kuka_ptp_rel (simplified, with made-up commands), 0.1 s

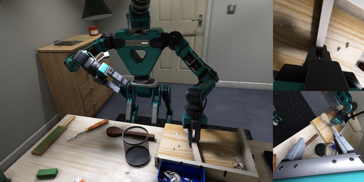R joints 76 21 -61 78 -71 78 -108, 491 36 257, -17 73 -66, 39 67 63, 82. L joints 38 43 -29 83 46 -88 27, 539 372 36, 25 5 -97, 20 -98 0, 19. Torso joints 143. Camera 1149 351 608, -83 -30 -47, -30 95 -8

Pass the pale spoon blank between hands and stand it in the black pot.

R: PTP_REL {A1 -0.16, A2 0.14, A3 0.11, A4 0.06, A5 0.14, A6 -0.11, A7 0.20}
L: PTP_REL {A1 0.02, A2 0.09, A3 0.23, A4 0.34, A5 0.20, A6 -0.32, A7 0.35}
L: GRIP(0.4)
